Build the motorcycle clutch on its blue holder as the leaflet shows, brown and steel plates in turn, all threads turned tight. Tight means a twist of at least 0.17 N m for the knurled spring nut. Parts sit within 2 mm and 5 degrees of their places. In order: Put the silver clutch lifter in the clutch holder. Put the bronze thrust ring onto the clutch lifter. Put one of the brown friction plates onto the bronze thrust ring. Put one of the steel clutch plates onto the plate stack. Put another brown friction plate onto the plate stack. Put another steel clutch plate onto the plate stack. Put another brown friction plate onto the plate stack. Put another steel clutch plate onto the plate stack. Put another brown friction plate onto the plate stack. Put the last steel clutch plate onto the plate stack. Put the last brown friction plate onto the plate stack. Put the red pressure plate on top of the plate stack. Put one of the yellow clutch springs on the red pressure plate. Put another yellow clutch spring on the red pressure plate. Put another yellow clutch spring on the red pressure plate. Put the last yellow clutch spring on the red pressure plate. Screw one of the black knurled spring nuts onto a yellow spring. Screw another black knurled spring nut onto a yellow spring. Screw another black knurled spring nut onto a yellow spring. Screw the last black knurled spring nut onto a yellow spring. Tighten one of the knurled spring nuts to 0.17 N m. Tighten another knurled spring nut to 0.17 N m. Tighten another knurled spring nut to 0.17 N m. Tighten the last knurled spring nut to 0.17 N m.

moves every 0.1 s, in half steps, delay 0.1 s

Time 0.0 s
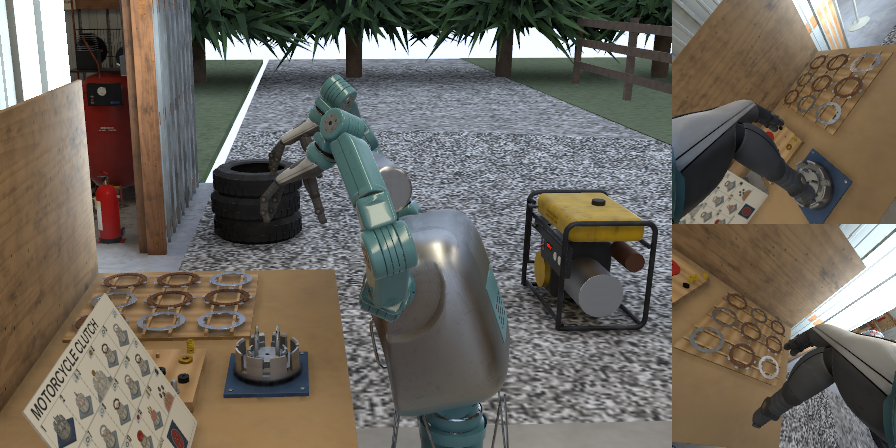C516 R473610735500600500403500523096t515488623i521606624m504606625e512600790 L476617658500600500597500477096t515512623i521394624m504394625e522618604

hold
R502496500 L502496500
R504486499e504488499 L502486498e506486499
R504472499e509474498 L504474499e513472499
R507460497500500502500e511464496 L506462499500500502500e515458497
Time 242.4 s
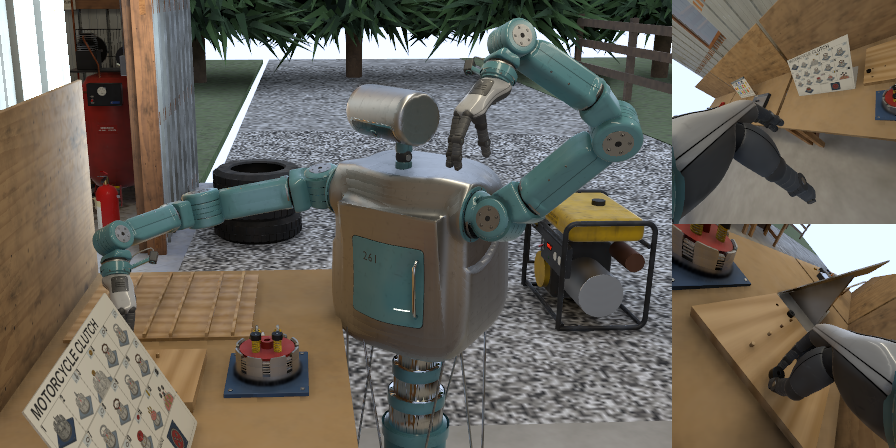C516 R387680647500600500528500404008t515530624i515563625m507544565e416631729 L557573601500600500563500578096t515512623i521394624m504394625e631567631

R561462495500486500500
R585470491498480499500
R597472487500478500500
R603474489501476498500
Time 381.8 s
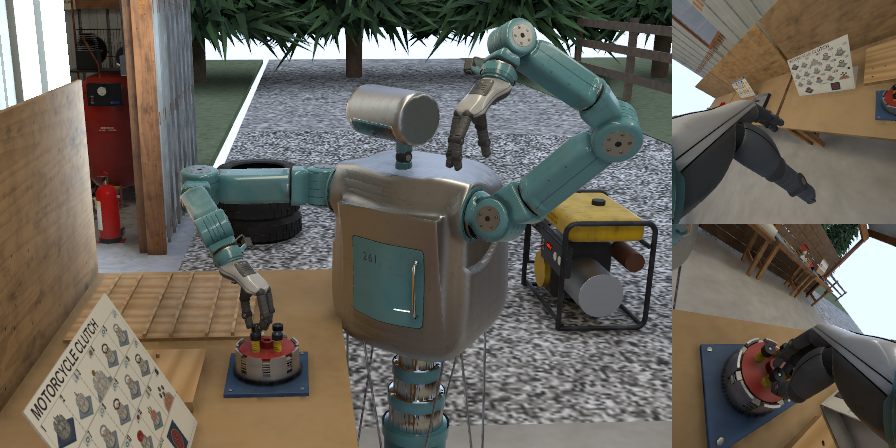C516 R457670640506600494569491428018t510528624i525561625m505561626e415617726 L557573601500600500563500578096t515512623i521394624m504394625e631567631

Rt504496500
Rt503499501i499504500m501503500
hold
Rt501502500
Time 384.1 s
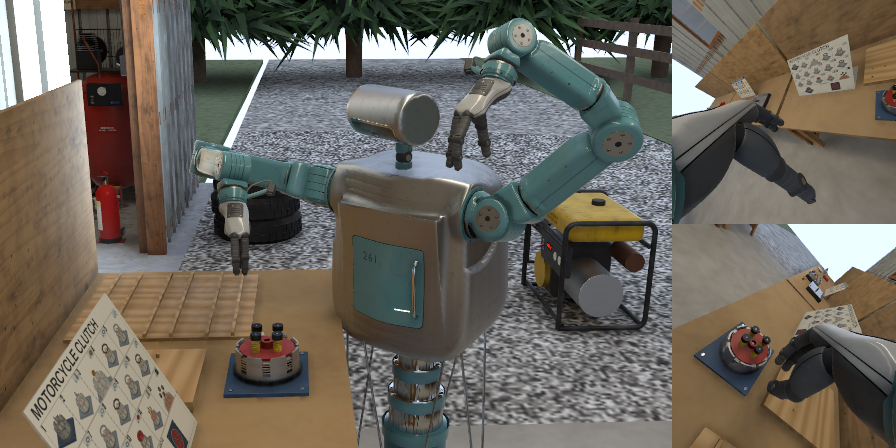C516 R446645662500600499506499400026t515526624i524567625m506567625e417606753 L557573601500600500563500578096t515512623i521394624m504394625e631567631

hold
hold
hold
hold
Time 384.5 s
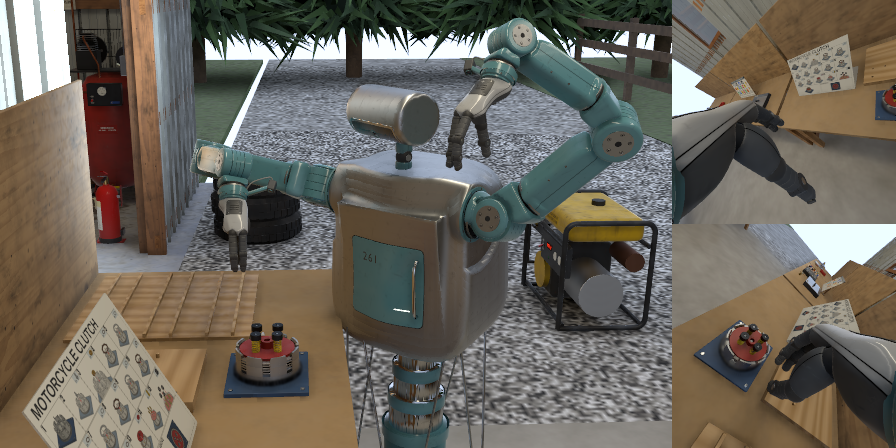C516 R446644663500600500503500400026t515526624i524567625m506567625e418606754 L557573601500600500563500578096t515512623i521394624m504394625e631567631

hold
hold
hold
hold
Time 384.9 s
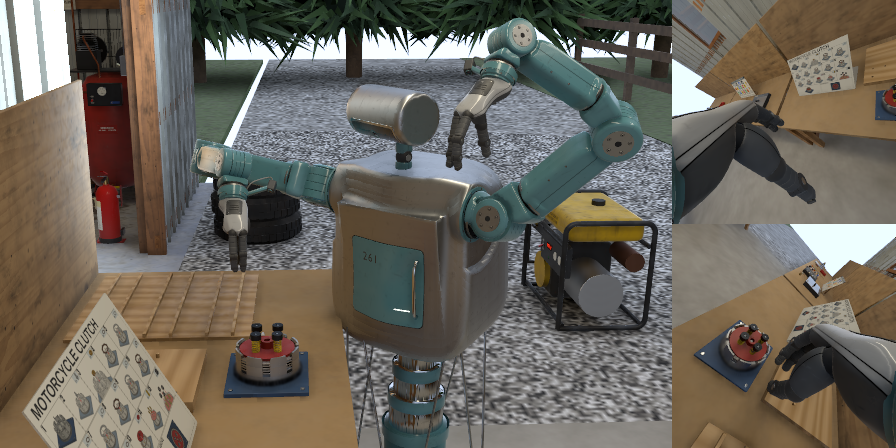C516 R446644663500600500504500400026t515526624i524567625m506567625e418606754 L557573601500600500563500578096t515512623i521394624m504394625e631567631

hold
hold
hold
hold
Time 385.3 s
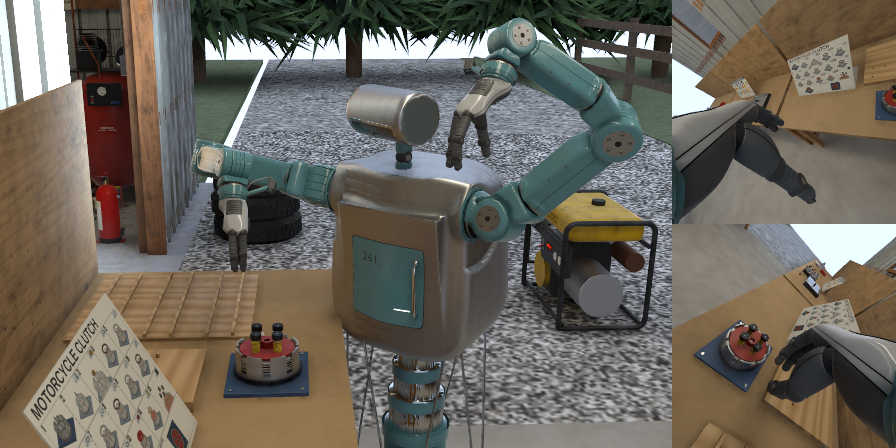C516 R446644663500600500504500400026t515526624i524567625m506567625e418606754 L557573601500600500563500578096t515512623i521394624m504394625e631567631

done
